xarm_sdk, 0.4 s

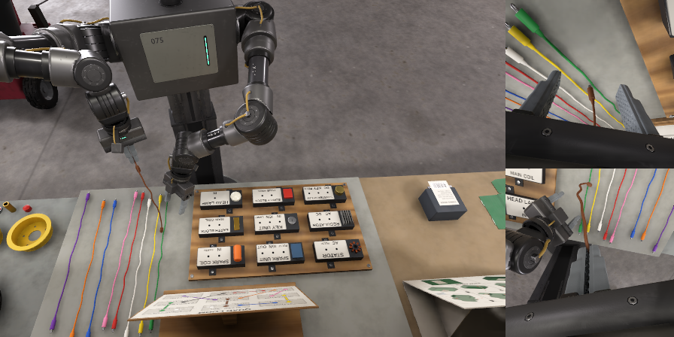R 373 -205 348, 0 0 -100, 22 -98 0, 2. L 383 -140 73, 23 -36 -91, 84 54 0, 70. Base. Camera 1019 -27 1032, -59 17 -79, 27 96 0
right.set_servo_cartesian([372.5, -204.9, 348.2, 180.0, 0.2, 12.7])
right.set_gripper_position(18)
left.set_servo_cartesian([382.9, -140.0, 72.6, -179.9, 24.9, 122.6])
left.set_gripper_position(541)
base.move(0.0, 0.0, 0.0)

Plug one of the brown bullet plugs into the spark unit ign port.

right.set_servo_cartesian([372.4, -204.8, 348.1, 180.0, 0.2, 12.7])
right.set_gripper_position(4)
left.set_servo_cartesian([382.7, -140.3, 72.5, -179.9, 24.9, 122.6])
